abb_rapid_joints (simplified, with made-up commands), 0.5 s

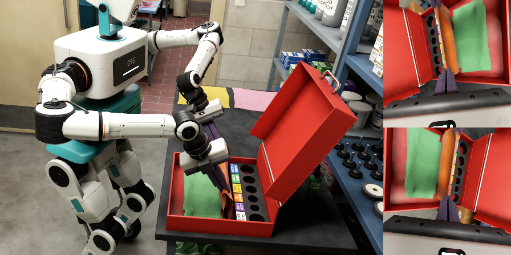R joints 102 53 -103 93 -84 55 -76, 601 -222 127, 41 32 -85, 80 33 51, 2. L joints 108 3 -106 93 -104 78 23, 523 -36 127, 52 6 -86, -80 -32 -50, 2. Torso joints 325. Base. Camera 768 -988 780, -30 81 -51, 91 40 9
T_ROB_R: MoveAbsJ [101.8,53.0,-103.1,92.8,-83.7,54.7,-75.8], v10, fine, tool0;
T_ROB_R: g_MoveTo 2.4;
T_ROB_L: MoveAbsJ [108.3,3.0,-106.1,93.2,-104.0,77.7,22.8], v10, fine, tool0;
T_ROB_L: g_MoveTo 2.4;
Set_torso [325.2];
Set_base [0.0,0.0,0.0];

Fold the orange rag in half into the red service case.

T_ROB_R: MoveAbsJ [99.3,58.4,-103.9,99.9,-88.1,52.0,-73.5], v100, fine, tool0;
T_ROB_R: g_MoveTo 2.1;
T_ROB_L: MoveAbsJ [106.4,0.5,-107.6,96.7,-106.5,78.1,29.5], v100, fine, tool0;
T_ROB_L: g_MoveTo 0.0;
Set_base [0.0,0.1,0.0];
